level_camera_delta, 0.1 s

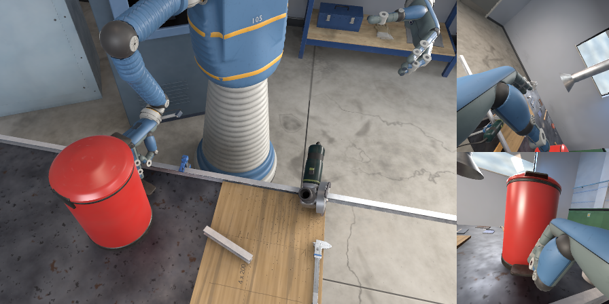R -347 1100 769, 4 75 -66, -63 -49 -60, 0, tips 37 70 129, 32 77 199, 11 70 120, -19 65 107. L 512 608 936, -88 8 -47, -47 -25 85, 154, tips 26 17 196, 37 -167 199, 7 -168 200, -22 -169 194. Camera 2071, 0 78 62, 100 0 0

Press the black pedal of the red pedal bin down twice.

R504529486500499500500t501501501i500500500m500500501r500500500 L500500500500500500500
